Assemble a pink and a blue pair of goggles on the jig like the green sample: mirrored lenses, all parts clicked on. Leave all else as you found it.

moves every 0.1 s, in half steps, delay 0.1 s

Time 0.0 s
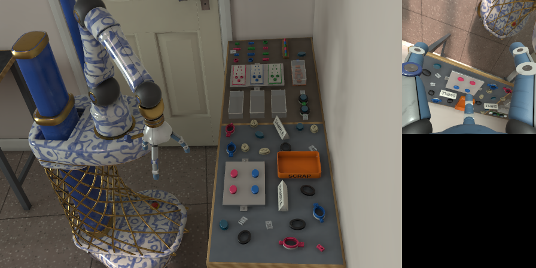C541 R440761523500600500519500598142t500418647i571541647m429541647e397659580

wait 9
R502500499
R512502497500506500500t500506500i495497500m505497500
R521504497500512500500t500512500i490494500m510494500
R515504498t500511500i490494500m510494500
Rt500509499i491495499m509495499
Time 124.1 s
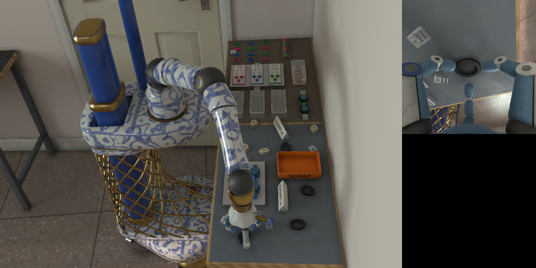C541 R500813480500600500417500444050t500467633i528516634m472517634e483712550

R500514500
hold
Ri501500501
Rt500503500i498498500m503498500
Rt500505499i496497499m505497499
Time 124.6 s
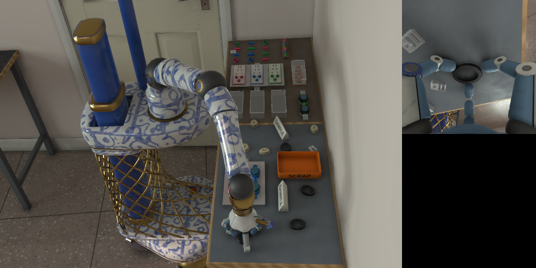C541 R500816480500600500417500445050t500467633i528516633m471517633e483714549

hold
Ri495497500m505497500
Rt500499501i499500500m502499500
Rt500500501i498499498m503498498
Rt500501500i498499499m503498498
Rt500503499i495498499m505496499
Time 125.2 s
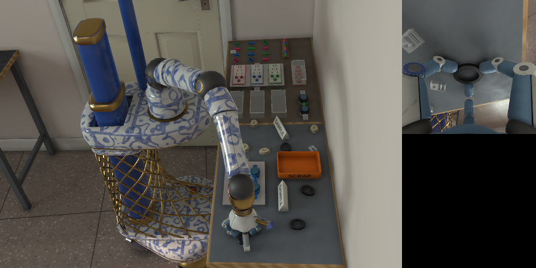C541 R500817480500600500417500445042t500470633i524514632m475515632e483715549

R500504500
hold
hold
R501490502
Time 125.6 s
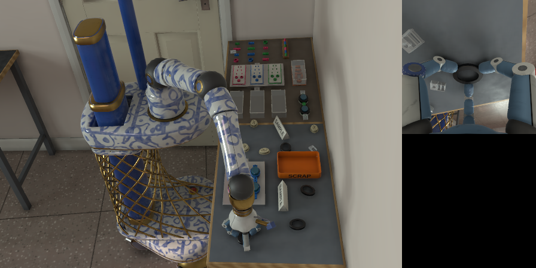C541 R500817479500600500417500445041t500470632i523513632m475514632e483715549

R499472503
R497452511500496500500
R495438526500490500500i498498499
R488442554500486500500m503498498
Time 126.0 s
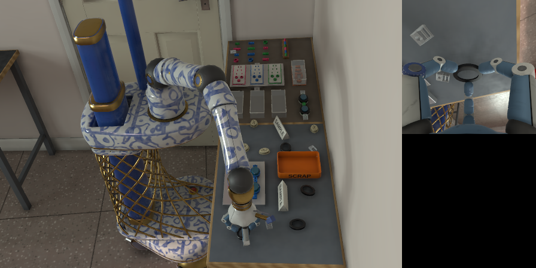C541 R500808482500600500419500442040t500470633i523513632m476513633e483707552

R481454581500484500500
R478474599501482502500m504497498
R478490607503482501500
R477498609503482501500t500503499m504497498
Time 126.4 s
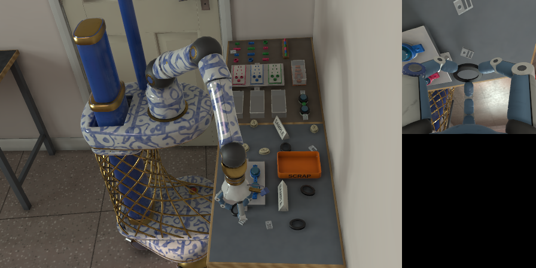C541 R496801499500600499426500433040t500470633i523513632m476513633e482692562

R477500609503480501500
R480502598501480502500
R482504583501482502500
R486506562503486501500
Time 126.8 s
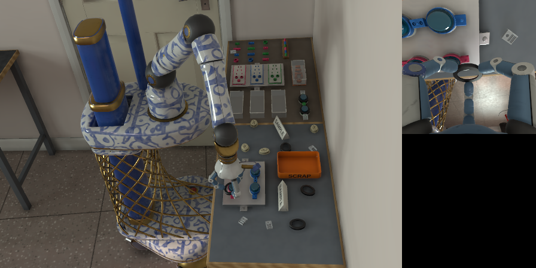C541 R491802523500600499437499422040t500470633i523513632m476513633e477678576

R491506543503490501500
R496504521503494501500
hold
hold
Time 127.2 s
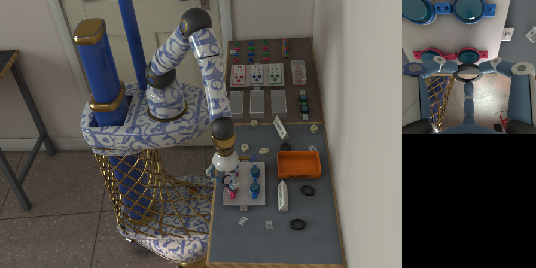C541 R490802529500600500441500419040t500470633i523513632m476513633e475676578

hold
R508506498500498504500
R514512496498498508500
R519516496499498510500
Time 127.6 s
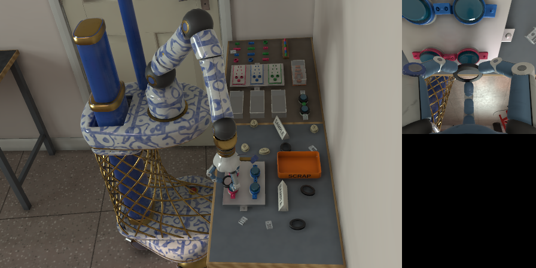C541 R491803529498600500442499418040t500470633i523513632m476513633e477677578

R517518497499498510500
R512518497
R507514500499498503500
R502510499
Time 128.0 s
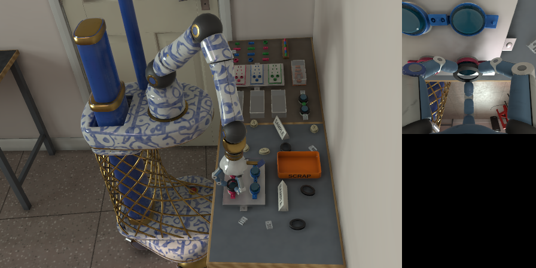C541 R494808528492600500444495418040t500470633i523513632m476513633e484682578

R500508500
R500508500
R500508500
R500508500
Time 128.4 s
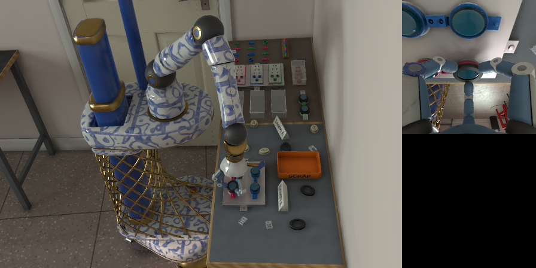C541 R494809528492600500444495418040t500470633i523513632m476513633e484683577

R500506500
R500506500
hold
hold
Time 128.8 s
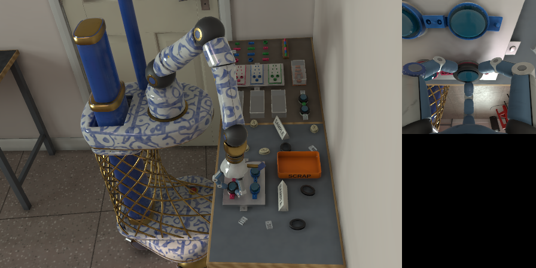C541 R494810528492600500444495418040t500470633i523512632m476513632e485684577

R500500500
hold
hold
hold
R500500500
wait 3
Ri499498499
Rt500502499i499499500m502498499
Rt500499500i500501500m500500501
Ri501501500m499501500
Rt500498500i502501500m498501500
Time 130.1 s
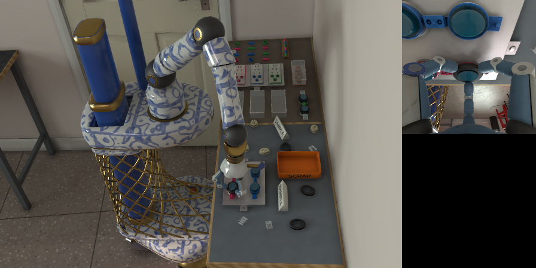C541 R494810528492600500444495417040t500470633i524512633m476513633e485684577

Rt500497500i502501500m497502500
Ri502501500
R500496500t500499500i502502500m498501500
R500488500t500501500
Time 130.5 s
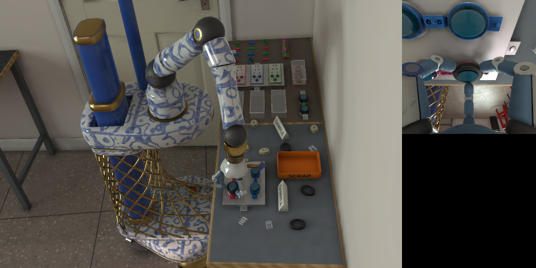C541 R494810528492600500444495417046t500467633i526514633m473515633e485684577

R500486500
R498490501i499500500m501500500
R500494500t500505500i495498500m505498500
R500498500500500496500
